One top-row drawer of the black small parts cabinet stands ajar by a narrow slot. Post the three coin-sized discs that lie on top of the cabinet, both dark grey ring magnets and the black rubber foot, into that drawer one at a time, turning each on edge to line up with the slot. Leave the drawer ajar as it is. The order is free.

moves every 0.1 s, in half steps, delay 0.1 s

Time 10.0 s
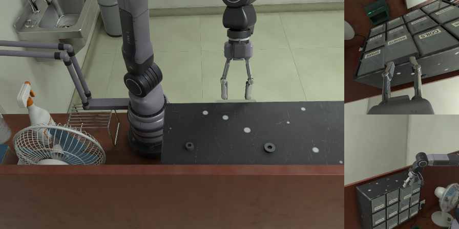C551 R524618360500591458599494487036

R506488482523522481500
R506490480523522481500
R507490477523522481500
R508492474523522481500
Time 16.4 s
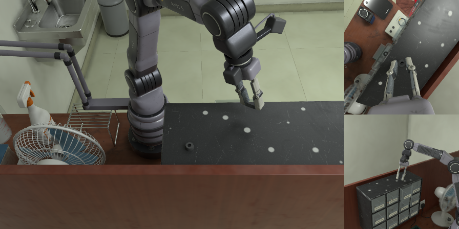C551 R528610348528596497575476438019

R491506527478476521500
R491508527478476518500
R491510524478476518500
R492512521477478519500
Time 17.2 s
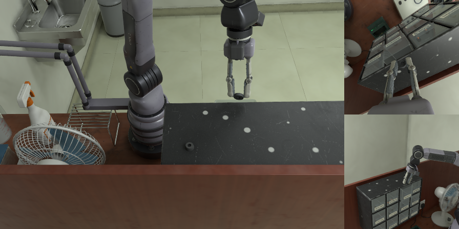C551 R524614358505595469596487474019

R497520511478478518500
R499516506481482514500
R499510503483486510500
R499504503490492506500
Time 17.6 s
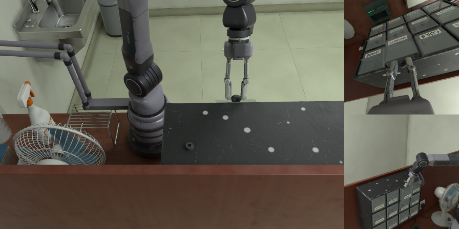C551 R524618360499589455599496490019

hold
hold
R500500500502500499517
hold
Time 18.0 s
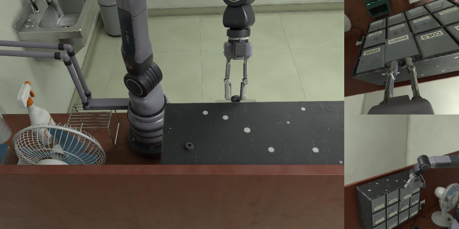C551 R524619360498586450600500495019

R502500499500500500500
hold
R500500500
hold
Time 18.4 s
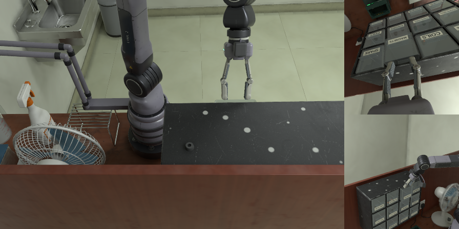C551 R524619360498587450600500495036

hold
R499498498506506494500
R499496498512512488500
R497492495518516484500
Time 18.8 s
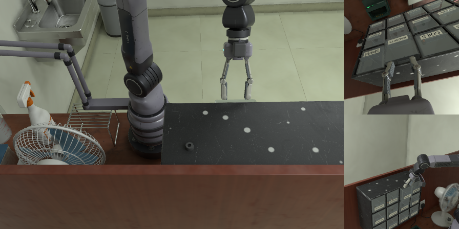C551 R524619360499588453600497492036

R495488491521520480500
R493488488521522477500
R491488485521522477500
R486490481522522479500
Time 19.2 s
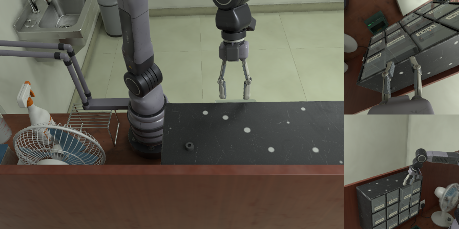C551 R522616358507594466596484476036

R482492478522520479500
R481492477521520477500
R480492475521522477500
R478494471522522479500
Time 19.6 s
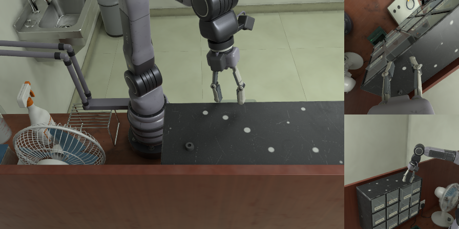C551 R519615354517596479588475460036

R475494471522522479500
R475496471521520477500
R474498469521520477500
R471498468522522479500
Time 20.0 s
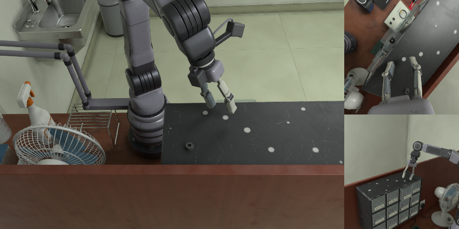C551 R513613347533594492574469440036

R471498468522522479500
R472500470521522477500
R472500470521522477500
R474500469521520477500
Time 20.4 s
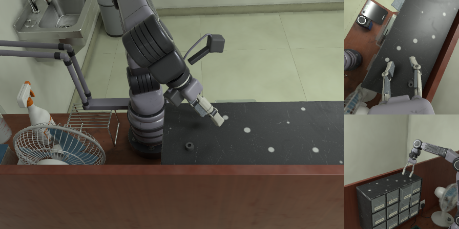C551 R507613341548588501557469424036

R475500471522520479500
R474502474522522479500
R475502475521522477500
R479504478521522477500
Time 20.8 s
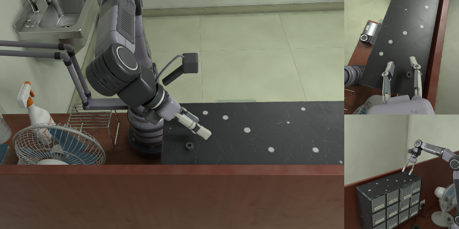C551 R501613334563578506539475412036

R480504479522520479500
R482504483522520479500
R486504485521522477500
R488506488521522477500
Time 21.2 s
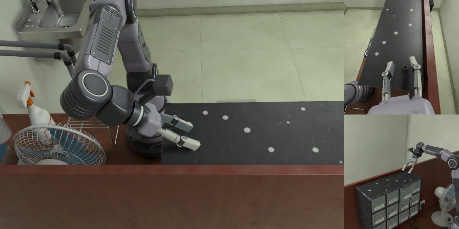C551 R497614330576565507522486403036

R490506492522520479500
R494504494519518481500
R496502498515514486500
R498500501507508493500
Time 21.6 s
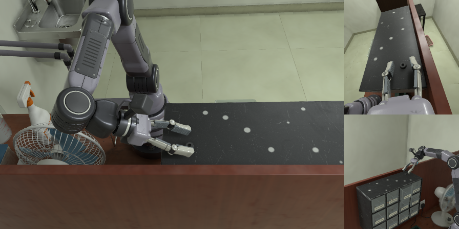C551 R496615329586552504506499400036

hold
hold
hold
R502508499
R502514499
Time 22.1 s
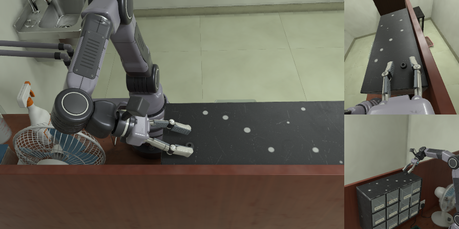C551 R495615329587550503504500400036

R502512499
R500508500
R500506500
hold
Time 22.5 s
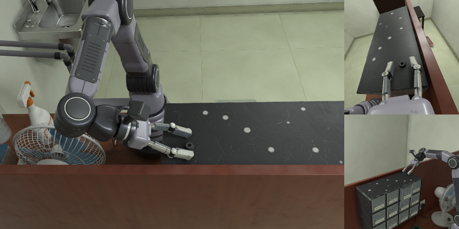C551 R496617329587550503504500400036

hold
R500500500500500500464
hold
hold
hold
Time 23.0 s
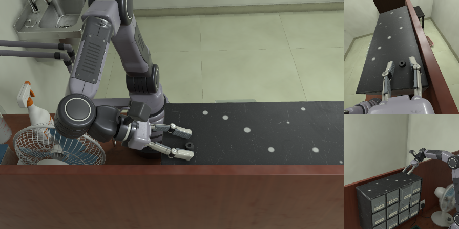C551 R496618328587550503504500400033

hold
hold
hold
hold
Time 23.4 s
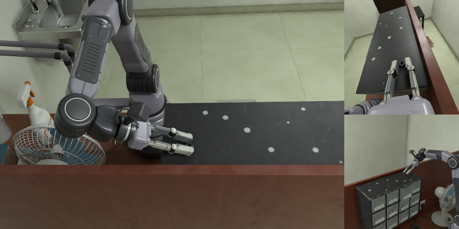C551 R496618328587550503504500400015

hold
hold
R500496500498494508500
R503490501493486516500
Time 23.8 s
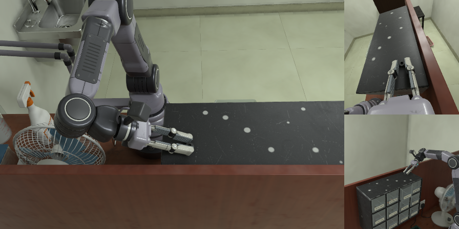C551 R496617328586551504504500400014

R506482501492480521500
R509476504491478527500
R512476509489476528500
R515478512488476526500
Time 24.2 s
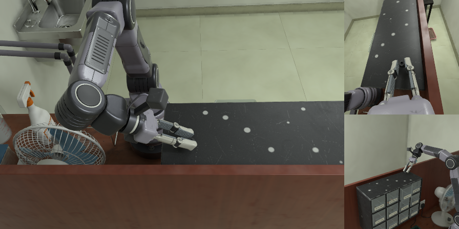C551 R497613329574566512520496402014

R517480516488476526500
R520482518486476527500
R523484521485476526500
R524488523484474524500
